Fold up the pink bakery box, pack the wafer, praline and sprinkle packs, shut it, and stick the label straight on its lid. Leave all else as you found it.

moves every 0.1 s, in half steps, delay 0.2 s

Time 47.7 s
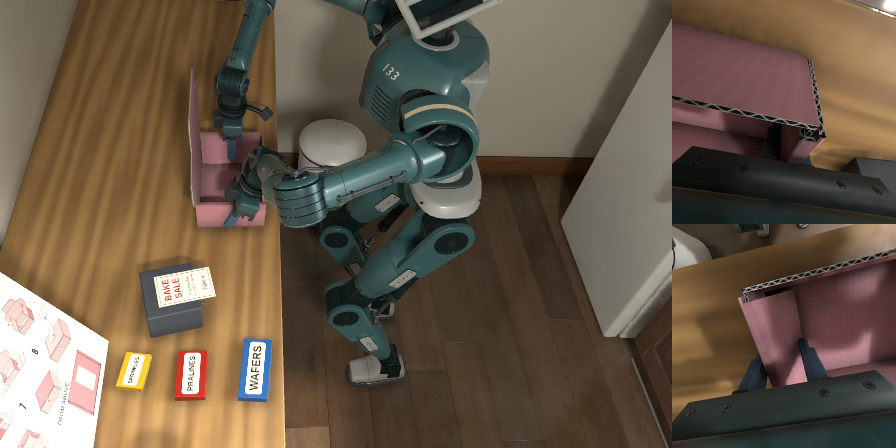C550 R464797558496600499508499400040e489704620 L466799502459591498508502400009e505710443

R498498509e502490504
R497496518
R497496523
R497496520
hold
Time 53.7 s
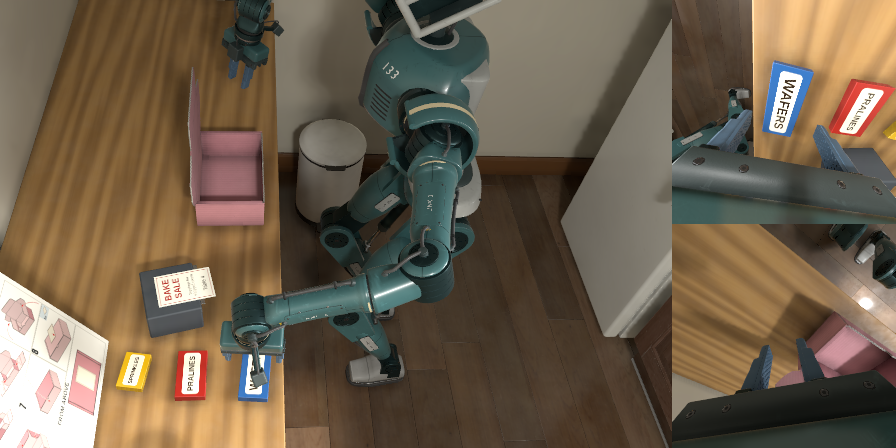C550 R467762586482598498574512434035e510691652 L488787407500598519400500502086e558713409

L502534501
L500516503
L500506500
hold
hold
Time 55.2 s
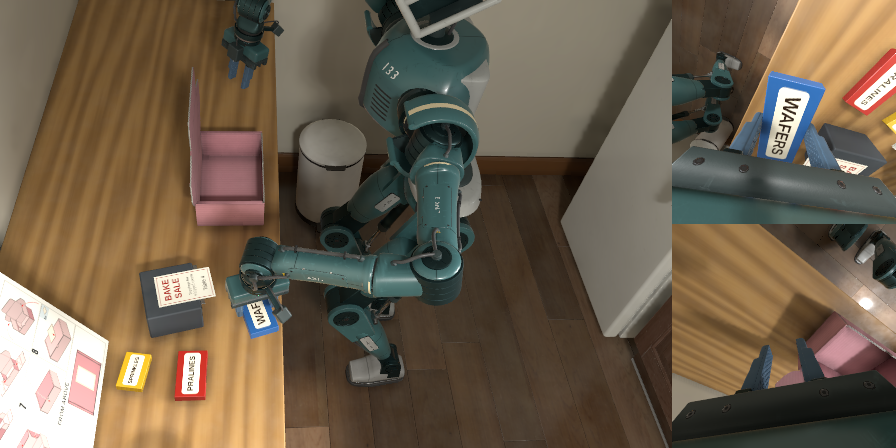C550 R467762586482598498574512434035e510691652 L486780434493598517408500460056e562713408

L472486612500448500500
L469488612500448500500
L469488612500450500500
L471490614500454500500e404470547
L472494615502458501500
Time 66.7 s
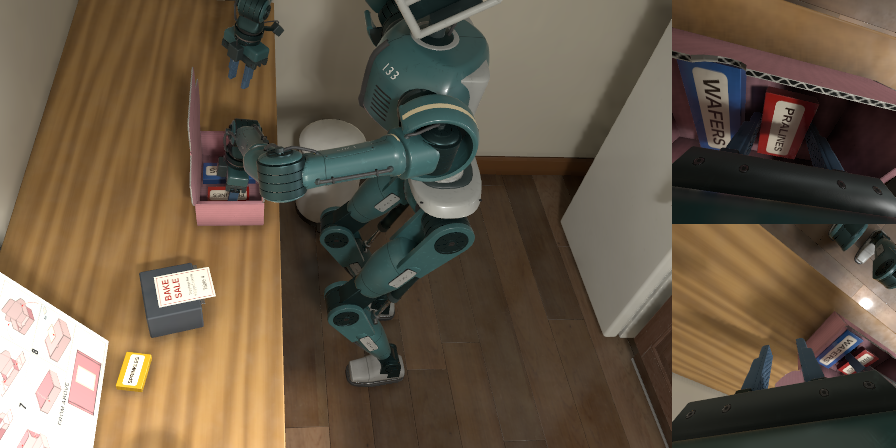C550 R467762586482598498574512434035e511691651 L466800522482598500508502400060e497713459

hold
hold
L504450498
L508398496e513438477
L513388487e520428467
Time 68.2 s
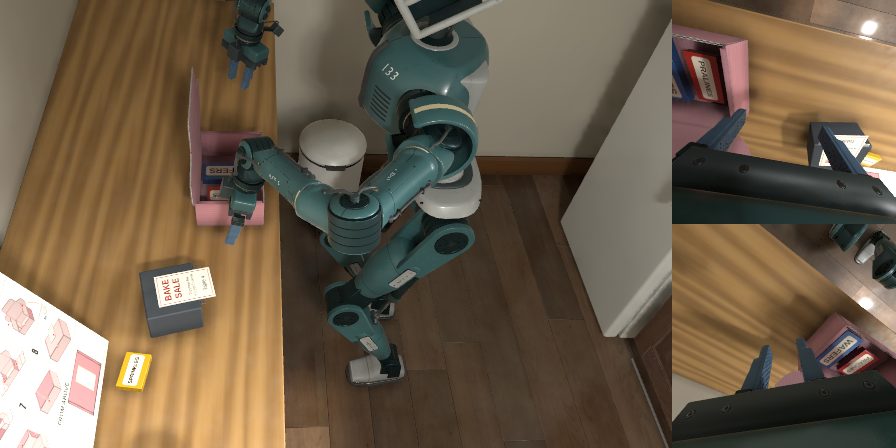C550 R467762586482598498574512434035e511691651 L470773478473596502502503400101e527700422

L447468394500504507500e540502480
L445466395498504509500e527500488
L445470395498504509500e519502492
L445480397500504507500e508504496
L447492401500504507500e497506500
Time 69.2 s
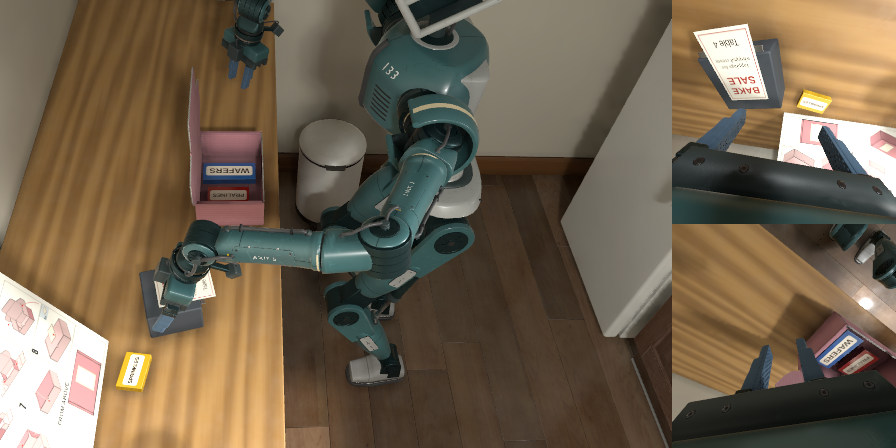C550 R467762586482598498574512434035e510690651 L443767420459591504495502400101e540705414

L466566436500502507500
L474546458
L486526479
hold
hold
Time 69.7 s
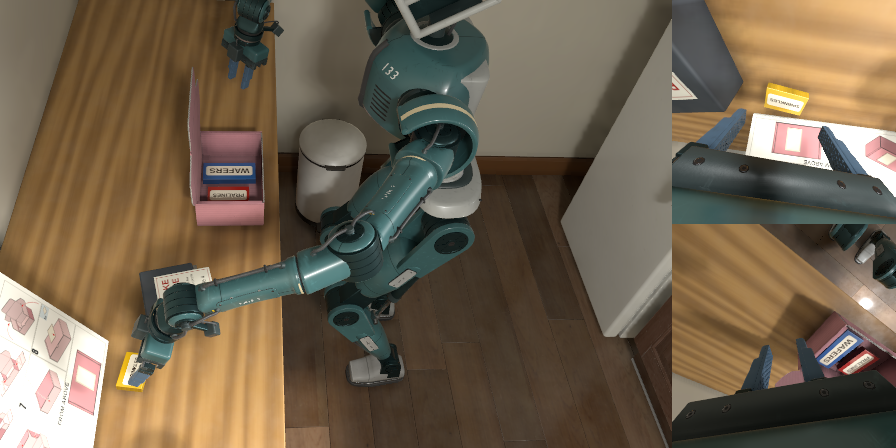C550 R467762586482598498574512434035e510690651 L434783403455589505493502400101e529715419

hold
L500502500
L497508500500502500494
L489538504500506500500
L480570510502508501500
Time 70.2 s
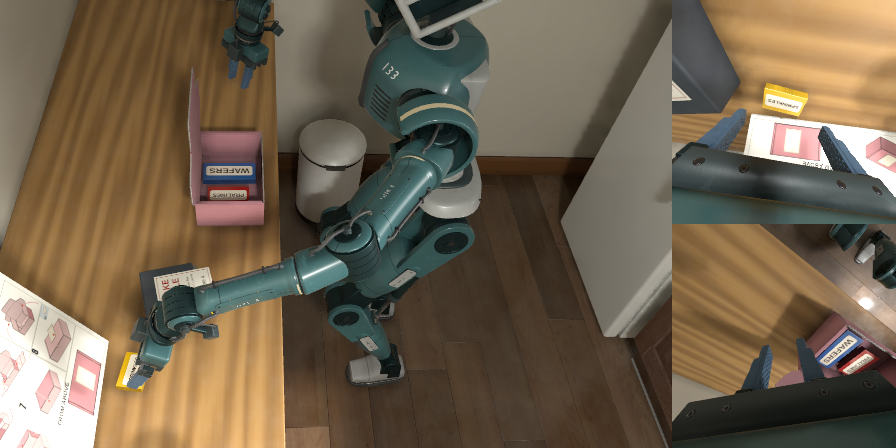C550 R467762586482598498574512434035e510690651 L434784403455589505493502400100e528716420

L480574507
L485558503500502500466
L492534501
L496516502
L499506502
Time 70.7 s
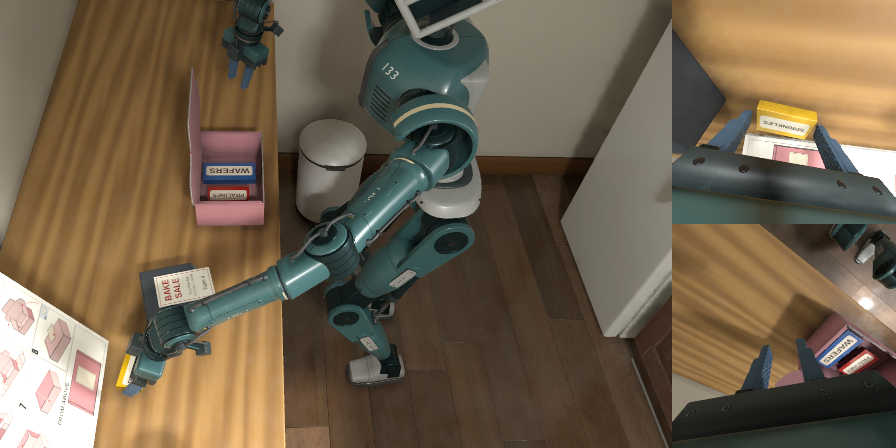C550 R467762586482598498574512434035e510690651 L430800404455589507489502401082e520726427

L500504500
hold
hold
L512452497e527454471
L525400497
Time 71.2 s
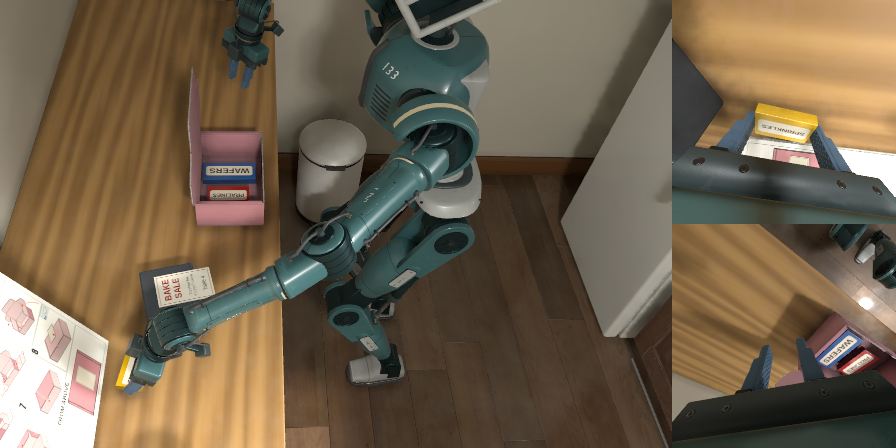C550 R467762586482598498574512434035e510690651 L429800404455589507489502401074e519728428

L535386507
L539404525500498500500
L542430550
L548452575501496498500
L554470594501494498500e554472479
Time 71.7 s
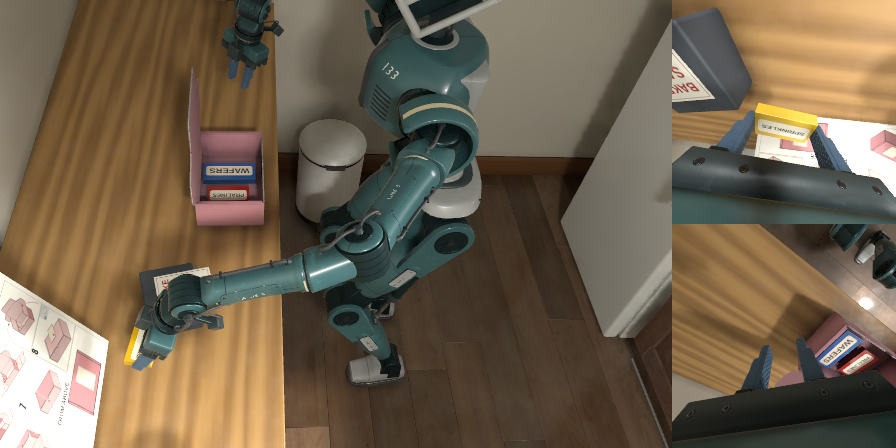C550 R467763586482598498574512434035e510690651 L437777408454589506490501401074e532713418

L557482607500494500500e546484482
L558490612500496500500e538494486
L558494612501496498500
L556498611501494498500
L556504611500494500500
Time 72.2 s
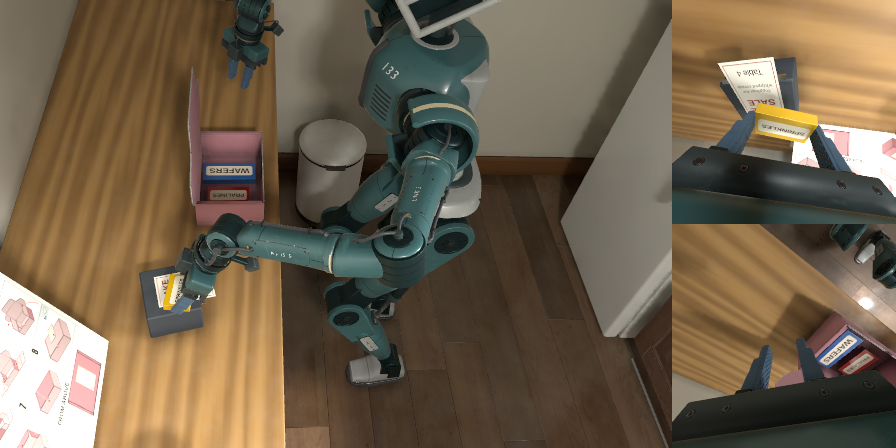C550 R467762586482598498574512434035e510690651 L450771433454589504494501400074e546707412

L556508611500494500500
L553512611500496500500e463488515
L546512614500496500500e443484525
L536512614500494500500e426486534
L525512615e411488550
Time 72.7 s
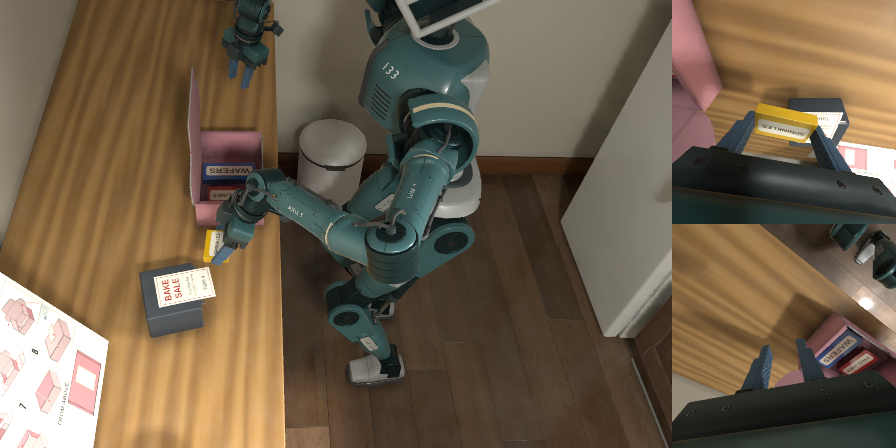C550 R467762586482598498574512434035e510690651 L465773464454589502499501400074e543706413

L514510617503496500500e402490569
L502508620502496501500e397492585
L490506621500496500500e399496599
L482506622500496500500e410502605
L482506622502496501500e423508610
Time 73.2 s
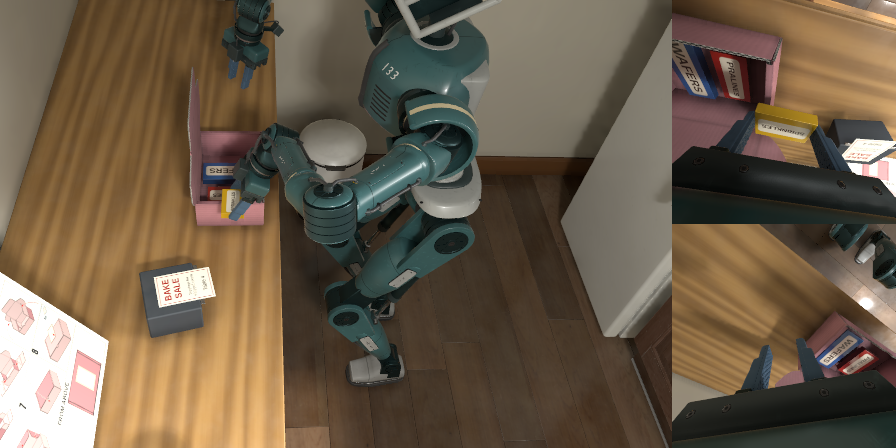C550 R467762586482598498574512434035e510690651 L471776500454589500504501400074e518703429

L484504613e440508608
R500500500 L485502599502498501500e457508596
L490502566
L495502536
L497500513500500500500
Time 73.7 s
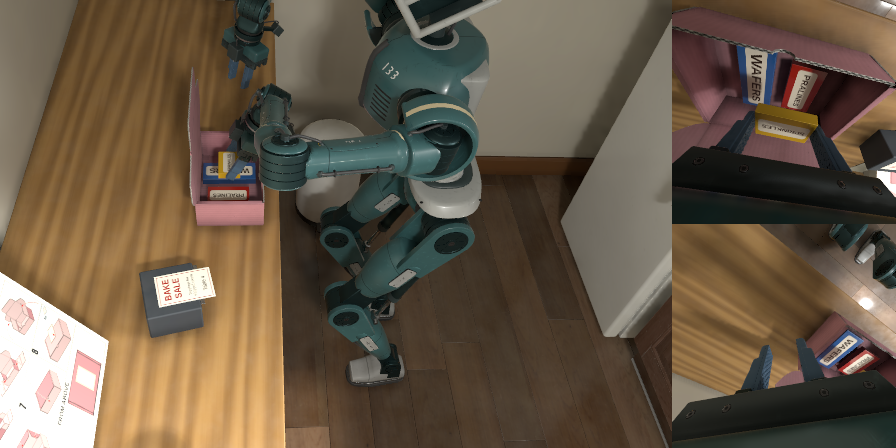C550 R467762586482598498574512434035e510690651 L466777528455589498507502400074e498704459

hold
hold
hold
hold
hold
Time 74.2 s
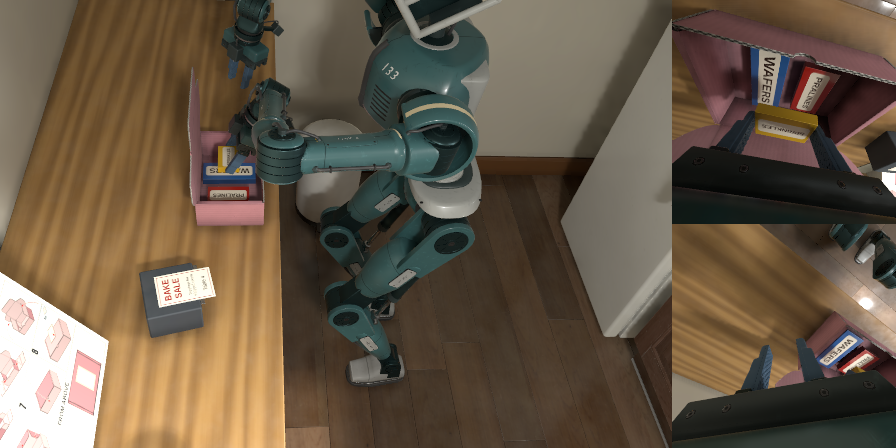C550 R467762586482598498574512434035e510690651 L465777533455589498507502400074e496705463

L500500497
hold
hold
hold
L472502497
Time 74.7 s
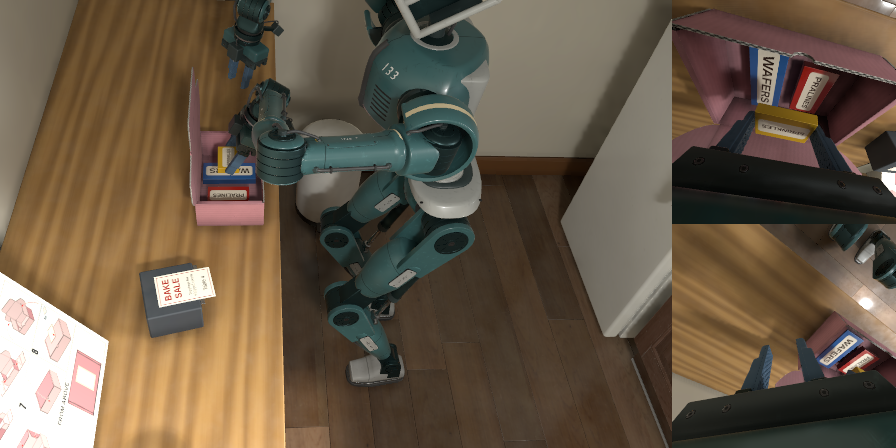C550 R467762586482598498574512434035e510690651 L465777532455589498507502400074e496705463

L450510492
L464542495
L486574499e494536511
L497576500
L500556500
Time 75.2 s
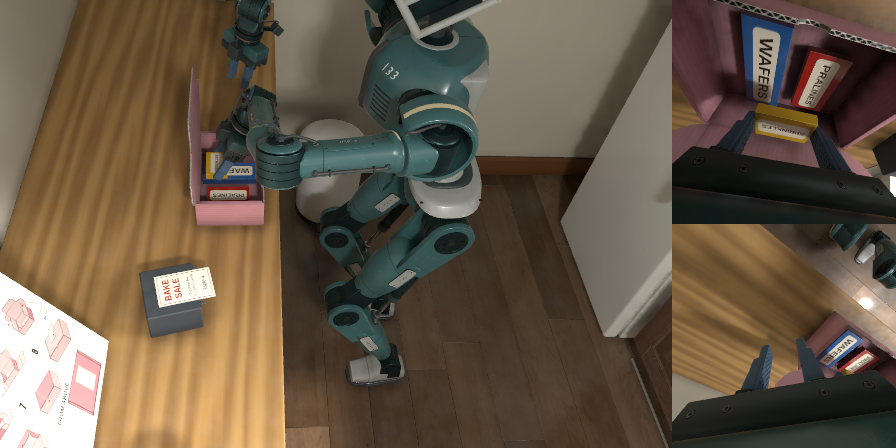C550 R467762586482598498574512434035e510690651 L458784531455589498507502400074e496708463

L502536501
L502520501500500500512
L500510500
hold
hold
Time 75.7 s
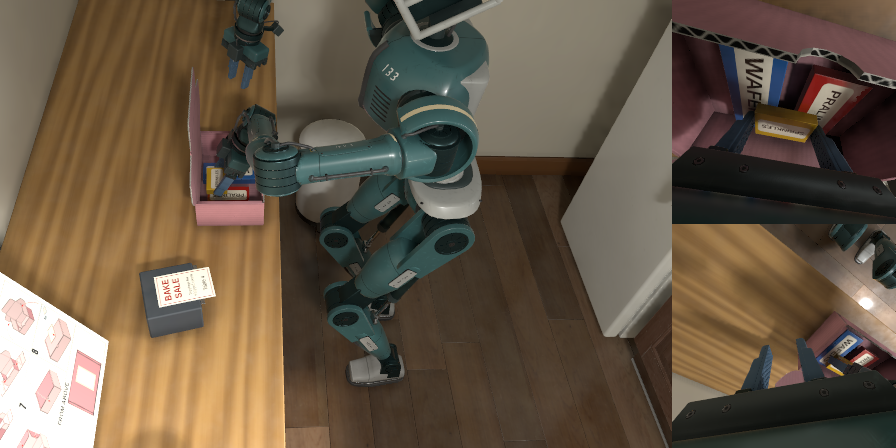C550 R467762586482598498574512434035e511691651 L458796531455589498507502400080e495716465

hold
hold
hold
R488494496500488497500 L516456499
R475486493500478497500 L531412499500502500500e507442478
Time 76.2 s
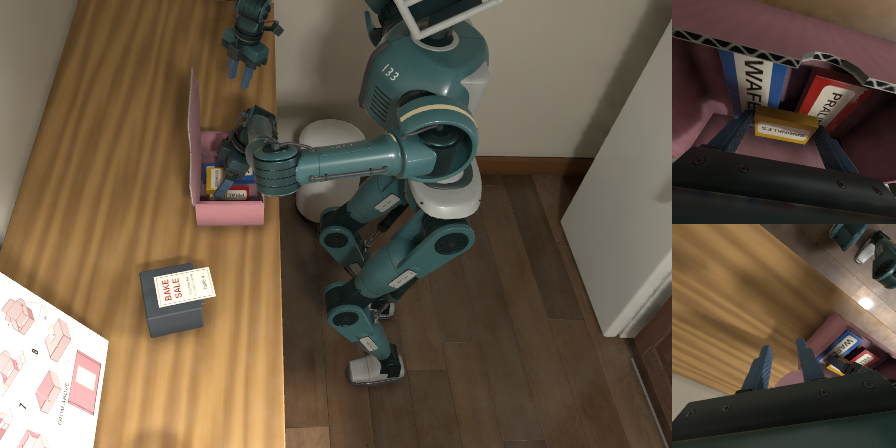C550 R467762586482598498574512434035e511691651 L458796532455589498507501400086e495716466

R473482492500474497500 L543402487502508501500e514434465
R473484492498474496500 L547416471503518502460
R473484492498474496500 L531432440505536504460
R473484492500476497500 L512444416504550505460
R473484492500476497500 L504448402505556506460
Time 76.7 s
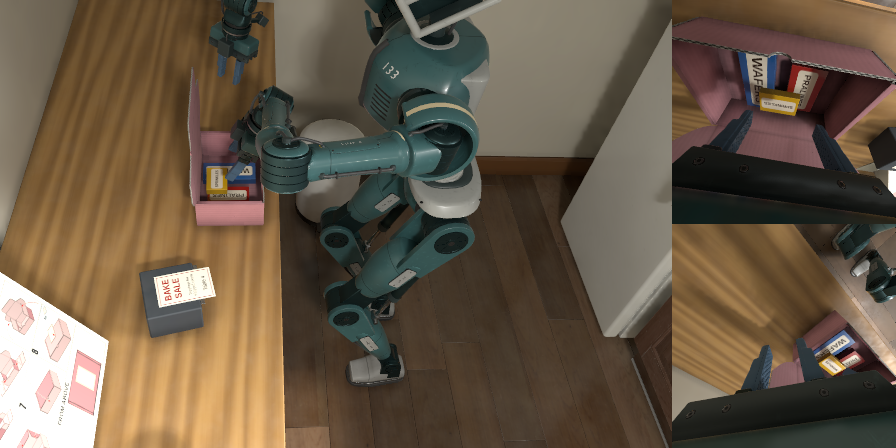C550 R460759584486599494587509451035e509691649 L467775527453588505496503400079e498704457

R476486492498476496500 L503450404506556505500e618486372
R476486495497478498500 L500456412505554506500e614484404
R476486495498480499500 L497462425505550506500
R479488494500480497500 L490466434504548505500
R479490494500480497500 L480472444504550505500
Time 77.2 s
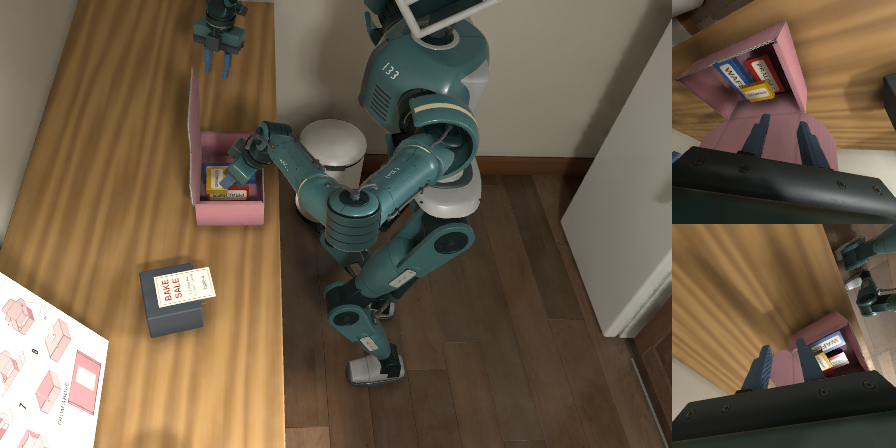C550 R453754582491599490596506472035e505691646 L468761502456584533447506415035e526699423

R479488494497480498500 L475476453505552506500e525530484
R478488496497480498500 L465480460505556506500e498538496
R478486496500478497500 L453482466507562508500e469536511
R475486493500478497500 L444484475508564509500e449528524
R476486495500480497500 L443488479507562510500
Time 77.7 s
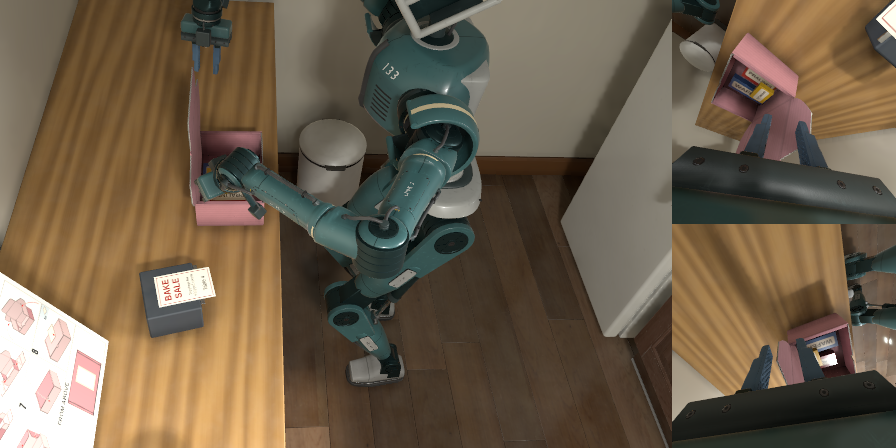C550 R448751581496599487599503489035e502692642 L462755488470580552416505446035e538706415

R482490497500484497500 L454492485506548509500
R490494497498490499500 L472494491504530505500
R497498498500494500500 L488496496500514503500
hold
hold
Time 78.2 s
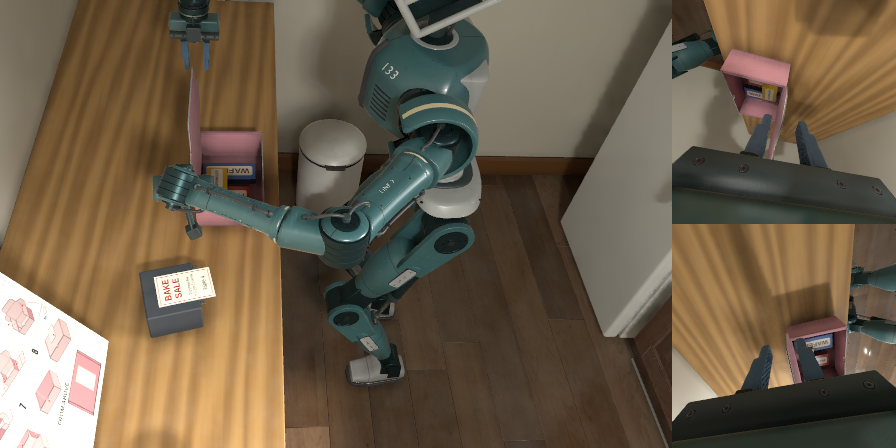C550 R443748579500599486600501507035e499693637 L450751483495575566400500492035e524711423

hold
R499522482 L498522516
R500542460498500499500 L498544536
R501552453500500497500e480514470 L496554545501500498500
R500548457501500498465e483512469 L497548540501500498465
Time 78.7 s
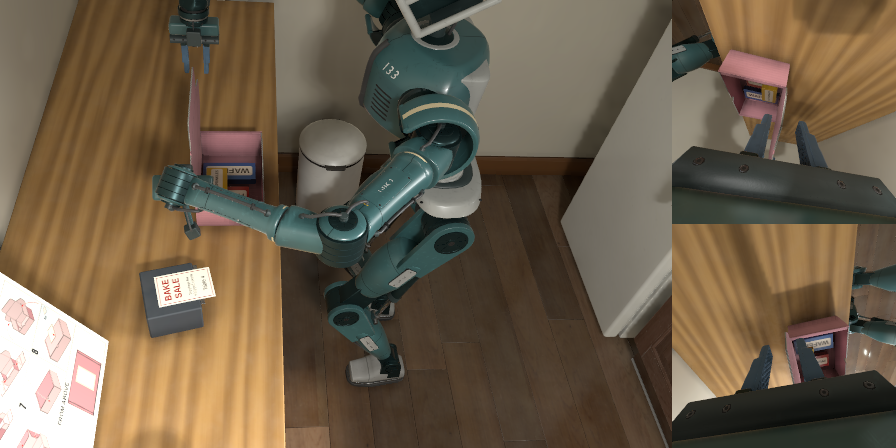C550 R443750578500599486600501507035e498693636 L449753484494576565400499493035e523711424

R501528473e491510483 L499528524
Re498504496
R500498500
hold
R500500500
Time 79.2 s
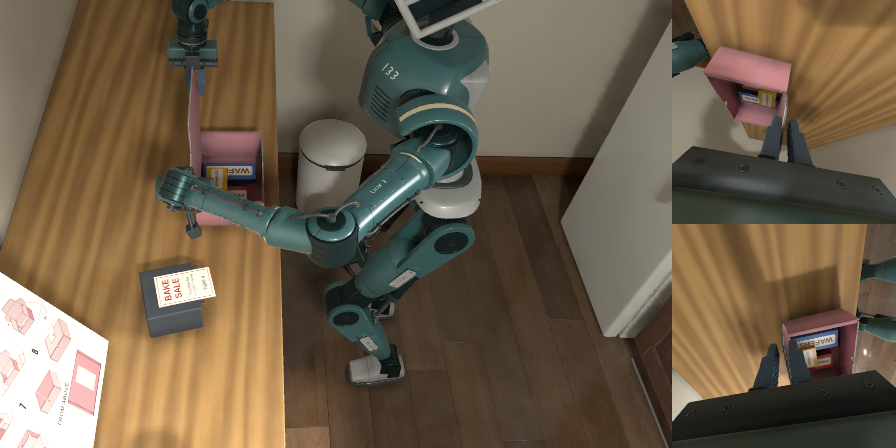C550 R443759569501599486600500507010e494697630 L449763492495575566400500493006e519715427

R500500500500504500500 L500500500500496500500
R500500500500520500500 L500500500498480499500e513488487
R501500498499538502500 L500500500498462499500
R504500495499556502500 L503502502498444499500
R506500492499566502500e508482503 L506502505497434498500e537470471
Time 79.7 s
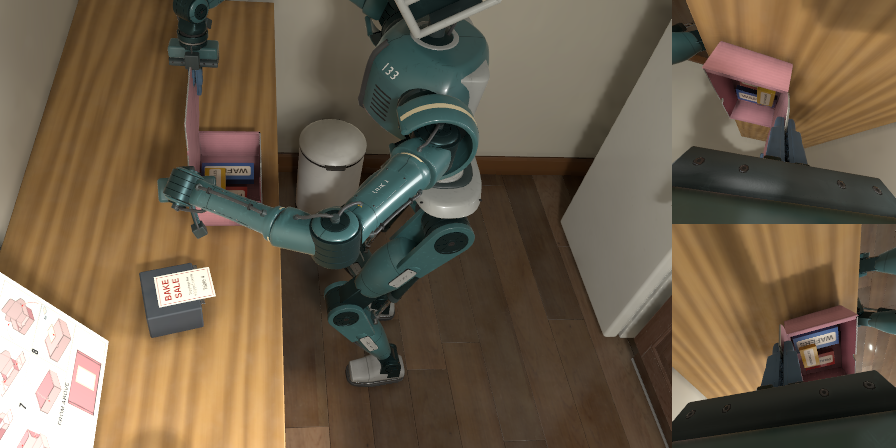C550 R443759569500599486600499497002e494696630 L448762492488575565402500482002e521714425

R507500490499564502500e506478499 L507502508497436498500e524458485
R504500491499558502500e504482495 L506504509497442498500e508458496
R503500490499556502500 L503502510498446496500
R501500488500554500500 L501504511498448496500
R500500487502554501500 L499504512498446496500e480500513
